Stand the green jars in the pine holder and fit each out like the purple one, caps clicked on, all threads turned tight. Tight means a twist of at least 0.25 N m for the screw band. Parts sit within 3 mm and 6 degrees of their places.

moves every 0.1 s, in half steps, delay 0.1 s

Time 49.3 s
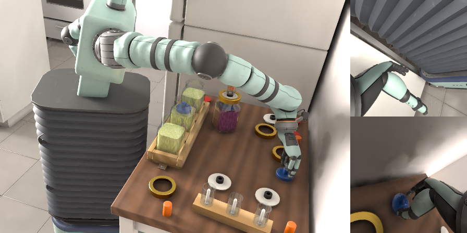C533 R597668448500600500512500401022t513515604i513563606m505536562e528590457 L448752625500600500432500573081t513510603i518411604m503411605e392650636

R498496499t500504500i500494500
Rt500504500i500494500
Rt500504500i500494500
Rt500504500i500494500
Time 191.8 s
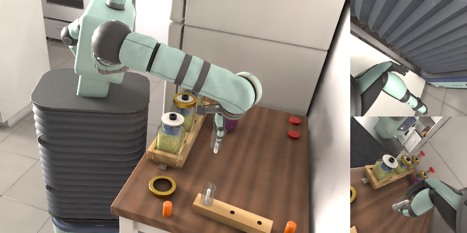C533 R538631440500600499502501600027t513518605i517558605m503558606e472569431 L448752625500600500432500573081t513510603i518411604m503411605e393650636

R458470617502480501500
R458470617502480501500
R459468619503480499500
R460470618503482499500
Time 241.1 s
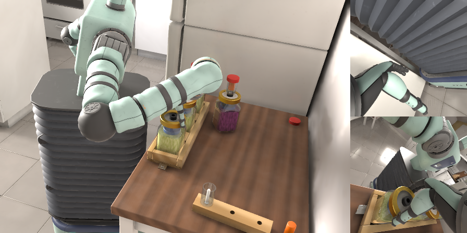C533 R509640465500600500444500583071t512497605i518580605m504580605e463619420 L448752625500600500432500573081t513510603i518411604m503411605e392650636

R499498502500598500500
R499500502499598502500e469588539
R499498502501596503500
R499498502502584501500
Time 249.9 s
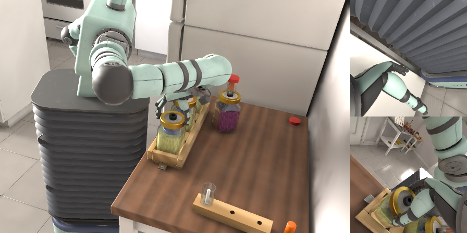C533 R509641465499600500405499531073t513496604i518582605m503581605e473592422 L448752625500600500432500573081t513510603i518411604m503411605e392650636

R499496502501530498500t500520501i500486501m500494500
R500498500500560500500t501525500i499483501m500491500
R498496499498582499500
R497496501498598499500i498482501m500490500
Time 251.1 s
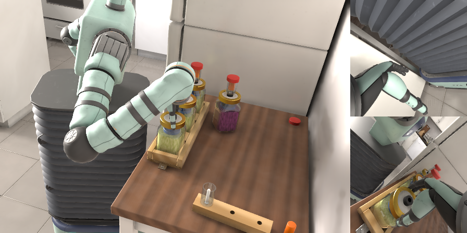C533 R509641466500600501510499600068t505499604i521579606m505581605e453638425 L448752625500600500432500573081t513510603i518411604m503411605e392650636

Rt512518501i497487500m499493500
R499496502500500500500t503506501i499496500m500498500
R499496502500496500500t499500500i500501500m501501500
Rt499499500i500502500m500502500
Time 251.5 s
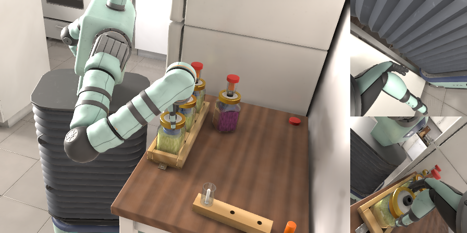C533 R509641466500600501507499600069t506498604i521580605m505581605e453638425 L448752625500600500432500573081t513510603i518411604m503411605e392650636

Rt499499500i500502500m500502500
Rt499498500i500502500m500503500
Rt501495500i500505500m500506500
Rt505493499i498507499m499507500
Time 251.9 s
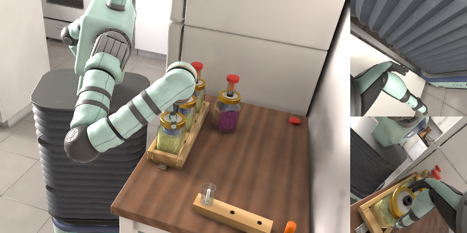C533 R509641466500600501507499600075t505496604i521583605m505584605e453637425 L448752625500600500432500573081t513510603i518411604m503411605e392650636

Rt506495499
R500490500t506497500i497503499
R500484500
R499482502
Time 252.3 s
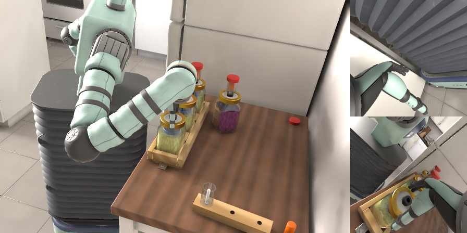C533 R509640465500600501507499600081t511490603i519589604m504590605e454637425 L448752625500600500432500573081t513510603i518411604m503411605e392650636

R499480502t501500500e513496499
R499482502e511498500
R499488502e506498500
R498492499
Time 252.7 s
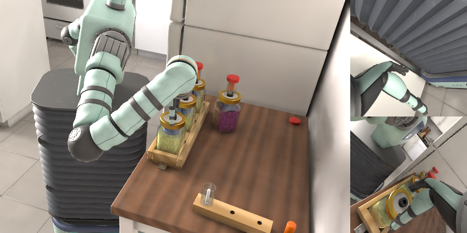C533 R509637466500600500507500600081t512489603i518590604m504590605e456636424 L448752625500600500432500573081t513510603i518411604m503411605e393650636

hold
R499496502
hold
R500494500
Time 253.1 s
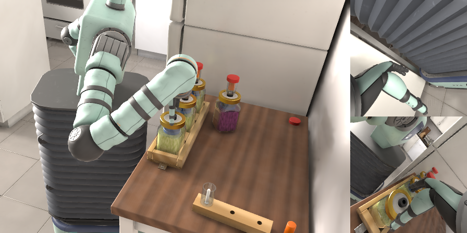C533 R509636466500600501507499600081t512489603i518590604m504590605e456636424 L448752625500600500432500573081t513510603i518411604m503411605e393650636

R500480489
R499460476
R501436457
R501418440
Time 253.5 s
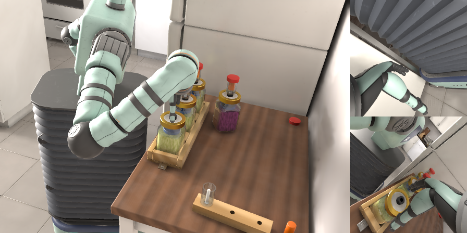C533 R509630461500600501507499600081t512489603i518590604m504590605e456632423 L448752625500600500432500573081t513510603i518411604m503411605e393650636

R503414436
R502422442
R502442460
R500462474e491452496
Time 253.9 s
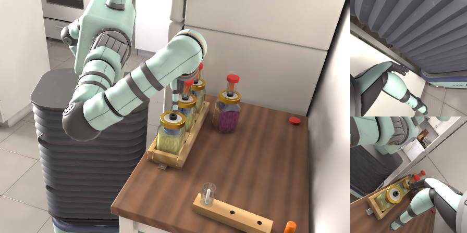C533 R510613448500600501507499600081t512489603i518590604m504590605e456616419 L448752625500600500432500573081t513510603i518411604m503411605e393650636

R499480487
R499492497
hold
hold
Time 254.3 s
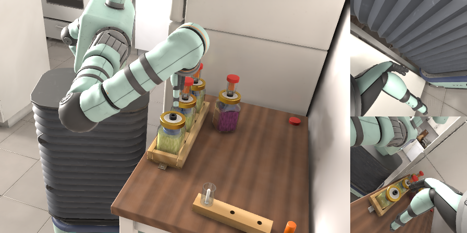C533 R510610445500600501507499600081t512489603i518590604m504590605e455610419 L448752625500600500432500573081t513510603i518411604m503411605e393650636

hold
hold
R506498502497502501500
R518504503497508501500
R536510508497518501500e528516501
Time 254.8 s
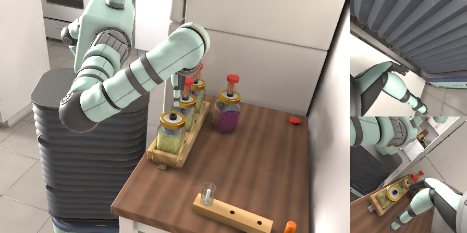C533 R511610445500600500508500600081t512489603i518590604m504590605e455609419 L448752625500600500432500573081t513510603i518411604m503411605e393650636

R556514512497526503500e545522501
R573514517497532503500e553524503
R582510526497536501500e559518505
R588504532498540499500e564512507
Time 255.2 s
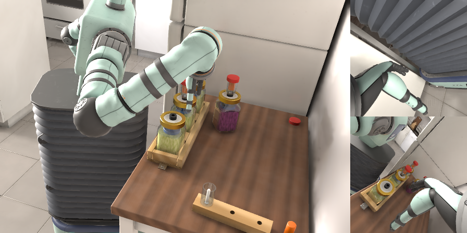C533 R520613447497600498522502597081t512489603i518590604m504590605e464613419 L448752625500600500432500573081t513510603i518411604m503411605e393650636

R590494538499540497500e567510511
R584488542502536494500
R574484541503532493500
R557482535503526493500
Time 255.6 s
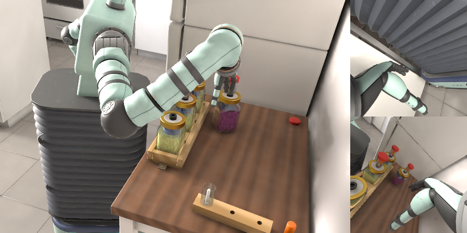C533 R542614455497600498552503585081t512489603i518590604m504590605e479614421 L448752625500600500432500573081t513510603i518411604m503411605e393650636

R538482524502518494500
R519488512502510496500
R505494504
hold
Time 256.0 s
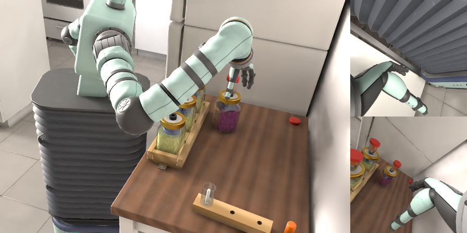C533 R551611461499600500564501577081t512489603i518590604m504590605e486612423 L448752625500600500432500573081t513510603i518411604m503411605e393650636

hold
R492510484501500498500t500506502i500492502m500496500
R483528463501498498500t500512502i500486502m500490500
R472548436501494498500t500513501i500485501m500488500
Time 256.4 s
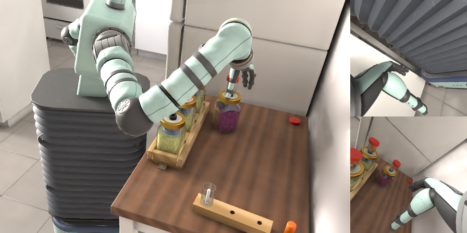C533 R551612460500600500564500577081t512489603i518590604m504590605e484614423 L448752625500600500432500573081t513510603i518411604m503411605e393650636

R465562416500494500500t500511500i500489500m500488500
R461570406497494501500t500508499i500498499m500489500
R462572404497492501500t500502500i500497500m500495500
R463572402498492499500i500501500m500499500
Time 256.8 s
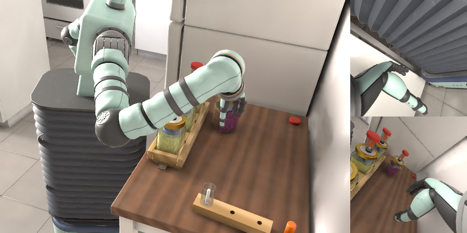C533 R546624445501600501561499579058t513504605i518573606m504576605e472622421 L448752625500600500432500573081t513510603i518411604m503411605e393650636

R462572404497494501500t500506500i500495500m500499500e457516499
R465566412497494501500t500501500i500498500m500498500
R471558423499494502500t500503500
R478542443497496501500t501511499i500492499m500494499
